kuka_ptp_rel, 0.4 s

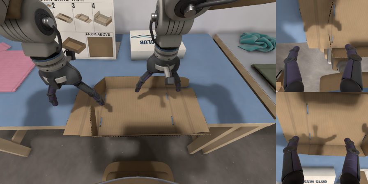R joints 128 1 -110 93 -69 32 91, 385 -70 901, 2 0 -100, -2 100 0, 126, tips 0 -75 146, 0 74 147. L joints 135 26 -111 122 -69 33 -84, 320 193 912, -5 1 -100, 2 -100 -1, 126, tips 0 74 146, 0 -74 147. Torso joints 373. Base. Head 0 52. Camera 111 1 1235, 61 0 -79, 0 -100 0

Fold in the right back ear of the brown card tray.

R: PTP_REL {A1 2.05, A2 5.98, A3 -5.52, A4 -0.33, A5 1.48, A6 0.70, A7 -7.50}
L: PTP_REL {A1 -1.70, A2 -8.33, A3 1.63, A4 -7.30, A5 0.36, A6 0.18, A7 1.67}
SET_torso({t1 -1.1})
